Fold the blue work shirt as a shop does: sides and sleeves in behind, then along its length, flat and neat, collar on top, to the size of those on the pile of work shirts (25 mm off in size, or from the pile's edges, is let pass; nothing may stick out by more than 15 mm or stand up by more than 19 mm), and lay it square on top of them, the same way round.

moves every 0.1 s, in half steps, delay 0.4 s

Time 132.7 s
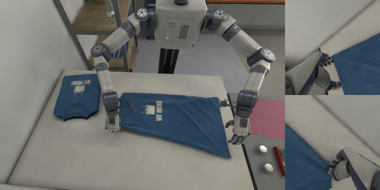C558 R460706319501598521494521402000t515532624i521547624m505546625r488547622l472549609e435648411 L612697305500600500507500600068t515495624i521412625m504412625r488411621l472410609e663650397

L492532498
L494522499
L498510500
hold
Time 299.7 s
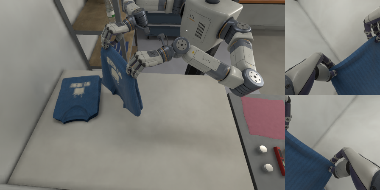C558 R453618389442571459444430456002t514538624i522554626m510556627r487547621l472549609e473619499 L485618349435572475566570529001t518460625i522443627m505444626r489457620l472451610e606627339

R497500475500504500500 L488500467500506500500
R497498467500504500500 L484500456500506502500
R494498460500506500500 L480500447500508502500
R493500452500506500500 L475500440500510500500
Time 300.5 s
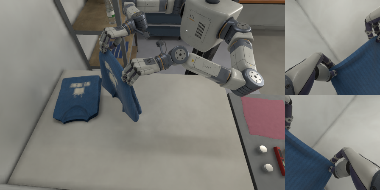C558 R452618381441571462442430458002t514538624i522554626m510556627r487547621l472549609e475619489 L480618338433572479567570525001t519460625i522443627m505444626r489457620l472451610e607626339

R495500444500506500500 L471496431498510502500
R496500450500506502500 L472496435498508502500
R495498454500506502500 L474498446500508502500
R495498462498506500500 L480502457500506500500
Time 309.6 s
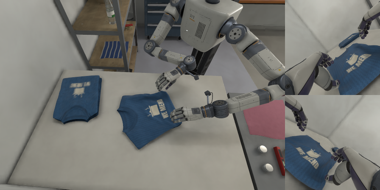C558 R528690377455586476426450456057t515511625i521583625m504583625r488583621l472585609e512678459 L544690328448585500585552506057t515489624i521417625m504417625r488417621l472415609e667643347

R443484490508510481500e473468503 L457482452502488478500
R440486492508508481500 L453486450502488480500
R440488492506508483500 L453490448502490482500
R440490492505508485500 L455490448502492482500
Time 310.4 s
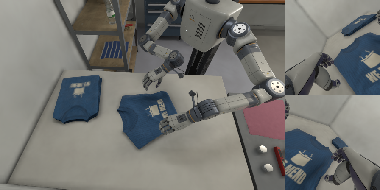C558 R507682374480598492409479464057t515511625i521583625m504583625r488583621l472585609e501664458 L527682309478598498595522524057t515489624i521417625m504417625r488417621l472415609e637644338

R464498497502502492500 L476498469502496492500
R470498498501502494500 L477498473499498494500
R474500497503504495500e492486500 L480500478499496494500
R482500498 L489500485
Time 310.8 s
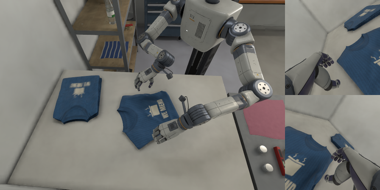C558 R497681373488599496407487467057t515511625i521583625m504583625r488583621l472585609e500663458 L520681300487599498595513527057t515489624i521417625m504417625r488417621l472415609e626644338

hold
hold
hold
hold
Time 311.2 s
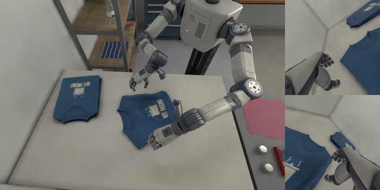C558 R491681372493600498405493469057t515511625i521583625m504583625r488583621l472585609e498660458 L516681294493600498595507530057t515489624i521417625m504417625r488417621l472415609e615642338

B505495499
B516485497
B528475494
B533470493
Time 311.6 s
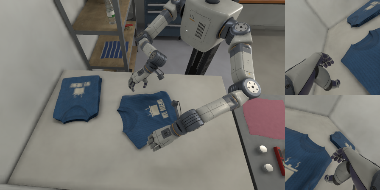C558 R490681372493600498405493469057t515511625i521583625m504583625r488583621l472585609e498660458 L515681293493600498595507531057t515489624i521417625m504417625r488417621l472415609e614642339

B532471493
R500500500 B524479495
L509496498500500500500 B511490498
hold
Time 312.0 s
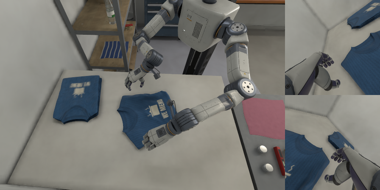C558 R478681374493600498405492470057t515511625i521583625m504583625r488583621l472585609e484660461 L503681295493600498595508530057t515489624i521417625m504417625r488417621l472415609e598642339

hold
hold
hold
hold
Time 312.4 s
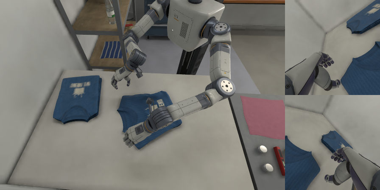C558 R464682377494600498404493471057t515511625i521583625m504583625r488583621l472585609e475660463 L488681297494600498596506528057t515489624i521417625m504417625r488417621l472415609e588642340

hold
hold
hold
hold
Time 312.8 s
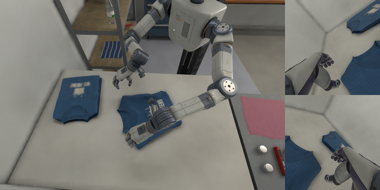C558 R466681376493600498405493471057t515511625i521583625m504583625r488583621l472585609e476660463 L489681297493600498596507528057t515489624i521417625m504417625r488417621l472415609e589642340

R495506497 L497508495
R489514494500500498500 L494514491500500498500
R482526488501498496500 L489526485501498496500
R477534485501498494500 L485534483501498496500
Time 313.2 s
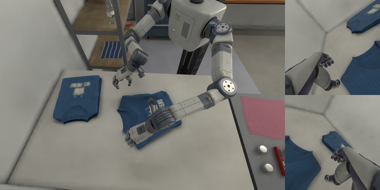C558 R466681376493600498404493471057t515511625i521583625m504583625r488583621l472585609e476660463 L489681297493600498596507528057t515489624i521417625m504417625r488417621l472415609e588642340

R473546482501498494500 L484548478501498494500
R473556482501498494500 L482558476502498492500
R480560486501498494500 L485562483501498494500
R487562491501498494500 L492562490501498496500
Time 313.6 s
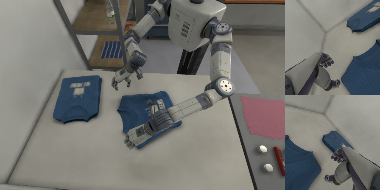C558 R463685375495600499405495470057t515511625i521583625m504583625r488583621l472585609e477661462 L488685295495600499596505529057t515489624i521417625m504417625r488417621l472415609e583643341

R495556497 L497556495501498496500
R498544500 L498544500
R500532500 L500532502
R500522502 L500522500
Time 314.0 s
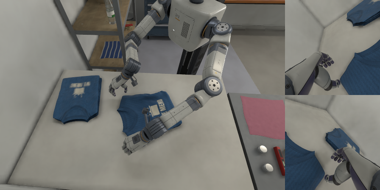C558 R458696372500600500405500469057t515511625i521583625m504583625r488583621l472585609e478663462 L485696291499600500595501530057t515489624i521417625m504417625r488417621l472415609e574645345

R500510500
L500502500
hold
hold
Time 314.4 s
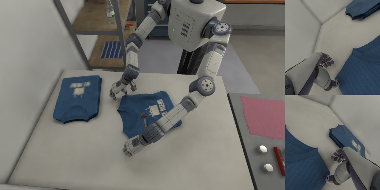C558 R457706371501600500405501469057t515511625i521583625m504583625r488583621l472585609e480667462 L484706291501600501595499531057t515489624i521417625m504417625r488417621l472415609e570649348

R500502500 L500502500
R500504500 L500504500
R500506500 L500506500
R500506500 L500508500
R500506500 L500508500
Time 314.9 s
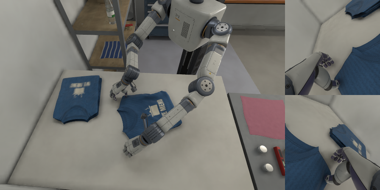C558 R457707371501600500405501469057t515511625i521583625m504583625r488583621l472585609e481667462 L484707291501600500595499531057t515489624i521417625m504417625r488417621l472415609e569649348

R500508500 L500508500
R500508500 L500506500
R500506500 L500506500
R500504500 L498506500
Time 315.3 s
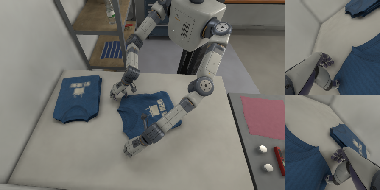C558 R457708371501600500405501469057t515511625i521583625m504583625r488583621l472585609e481668462 L484708291501600501595499531057t515489624i521417625m504417625r488417621l472415609e569649348

hold
hold
hold
hold
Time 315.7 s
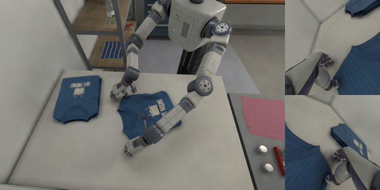C558 R458709371501600500405501469057t515511625i521583625m504583625r488583621l472585609e481668463 L484710291501600501595499531057t515489624i521417625m504417625r488417621l472415609e568650349

R500504500 L500504500t501500501
R500506500 L500506500
hold
R498506500 L500508500
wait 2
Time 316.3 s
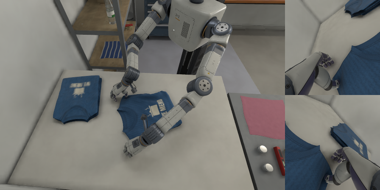C558 R458710371501600500405501469057t515511624i521583625m504583625r488583621l472585609e481668463 L484710291501600500595499531057t515489625i521417625m504417625r488417621l472415609e567650349

R500508500
L500510498
Lt501501500
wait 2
Rt500505500i500495500m500495500r500495500l500495500 Lt501496499i500506500m500505500r500505500l500506500
hold
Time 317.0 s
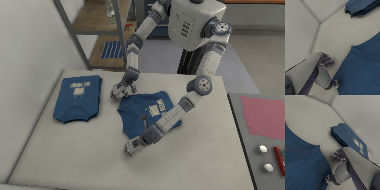C558 R458710371501600500405501469057t515511624i521583625m504583625r488583621l472585609e481668463 L484710291501600500595499531057t515489625i521417625m504417625r488417621l472415609e567650349

Rt500505500i500495500m500495500r500495500l500495500 Lt500495500m500505500r500505500l500505500
Rt500505500i500495500m500495500r500495500l500495500 Lt500495500i500505500m500505500r500505500l500506500
Ri500495500m500495500r500495500l500495500 L498508500m500505500r500505500
Rt500499500i500495500m500495500r500495500l500495500 Lt500495500i500504500m500505500r500505500l500505500
Rt500499500i500495500m500495500r500495500l500495500 Lt501495500i500504500m500505500r500505500l500505500
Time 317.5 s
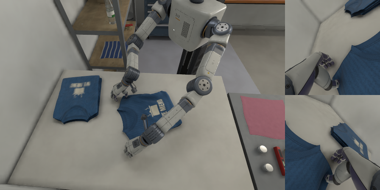C558 R458710371501600500405501469051t515513624i521578625m504579625r488579621l472581609e481668463 L485710291501600500595498531051t515488624i521422625m504421625r488421621l472420609e567650349

Ri500495500m500495500r500495500l500495500 Li500504500m500505500r500505500l500505500
Ri500495500m500495500r500495500l500495500 Lt501499500i500504500m500505500r500505500l500505500
Ri500495500m500495500r500495500l500495500 Li500504500m500505500r500505500l500505500
Ri500495500m500495500r500495500l500495500 Li500504500m500505500r500505500l500505500
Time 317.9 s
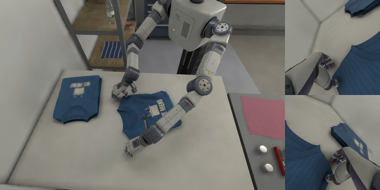C558 R458710371501600500405501469044t515513624i521572625m504573625r488573622l472574609e481668463 L485710291501600500595498531043t514486624i521427625m504428625r488427622l472426609e567650349

Ri500495500m500495500r500495500l500495500 Li500504500m500505500r500505500l500505500
Ri500494500m500495500r500495500l500495500 Li500504500m500505500r500505500l501505500
Ri500494500m500495500r500495500l500494500 Li500504500m500505500r500505500l501505500
Ri500494500m500495500r500495500l501494500 Li500504500m500505500r500505500l500505500
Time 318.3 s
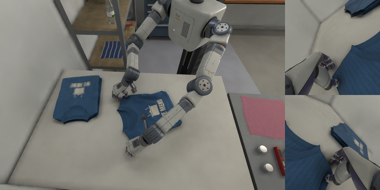C558 R458710371501600500405501469038t515513624i521566626m504566625r488566622l472568609e481668463 L484710291501600500595498531037t515485624i521432625m504434625r488434622l472433609e567650349

Ri500494500m500495500r500495500l501494500 Li500504500m500505500r500505500l500505500
Ri500494500m500495500r500495500l500494500 Li500504500m500505500r500505500l500505500
Ri500494499m500495500r500495500l500495500 Li500504500m500505500r500505500l500505500
Ri500493499m500495500r500495500l500495500 Li500504500m500505500r500505500l500505500
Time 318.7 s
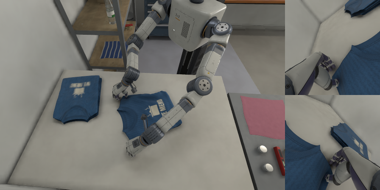C558 R458710371501600500405501469031t515513624i521559626m504560625r488560622l472561609e481668463 L484710291501600500595499531031t515485624i521437625m504441625r488440622l473440609e567650349

R498508500m500495500r500495500l500495500 Li500504500m500505500r500505500l500505500
Ri500496499m500495500r500495500 Li500504500m500505500r500505500l500504500
Rt500508500i500501500m500499500r500496500 Li500505500m500504500r500504500
R498510500t501524497i499493498m500497498 Li500505500m500503500
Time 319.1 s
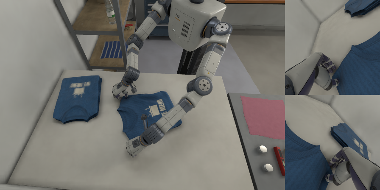C558 R458710371501600500405501469023t515513624i521550625m504553625r488553622l472553609e481668463 L484710291501600500595499531024t515485624i521443625m504448625r488447622l472447609e567650349

Rt503539490i498485493m500493495 Li500505500
Rt505544483i498480489m501489494 Li500505499
Rt504534485m501490496 Lt502478497i500508497m500504498
Rt504533485 L498510498t503463490i499514493m501508495
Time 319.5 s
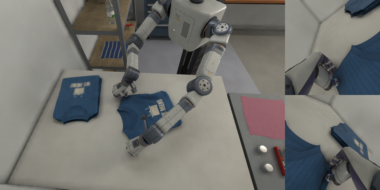C558 R458710371501600500405501469018t515515624i521547624m504549625r488548622l472549609e481668463 L484710291501600500595499531020t515485624i521448626m504453626r488452622l472451609e567650349

Rt504533485 Lt505454483i498518490m501510494
Rt504534484 L498508500i498517490
hold
Lt504464484i498519490
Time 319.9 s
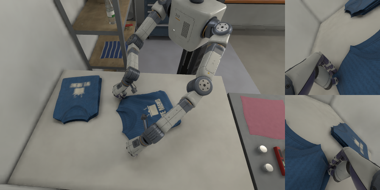C558 R458710371501600500405501469000t515533622i520544623m504542622r488547622l472549609e482669463 L485710291501600500595499531004t515475623i521456623m504456624r488453622l472451609e567650349

R498510500 L498510500
Lt504464483
Lt504462482
hold
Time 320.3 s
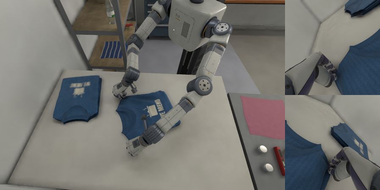C558 R458710371501600500405501469000t515534623i521545624m504542623r488547622l472549609e482669463 L485710291501600500595499531000t516469623i521455624m505456624r488453622l472451609e567650349

hold
hold
hold
hold
R496508499
hold
R496510499
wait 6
R498504500 L498504500
R498498500 L498500500
R498490500 L500492498
R500482500 L502482500
R504474501 L504472501
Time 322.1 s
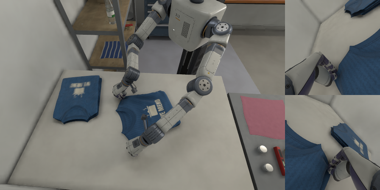C558 R458710371501600500405501469000t515534623i521545624m504542623r488547622l472549609e482669463 L485710291501600500595499531000t516468623i521455624m505456624r488453622l472451609e567650349

R506470501 L506470501
R508470502 L508470502
R507474504 L507474504
R504486503 L506484501
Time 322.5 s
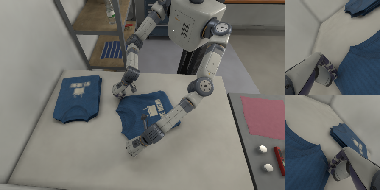C558 R458708371501600500405501469000t515535623i521546624m504543623r488547622l472549609e481668463 L485708291501600501595499531000t516468623i521455624m505456625r488453622l472451609e570649348

R502496500
hold
hold
hold
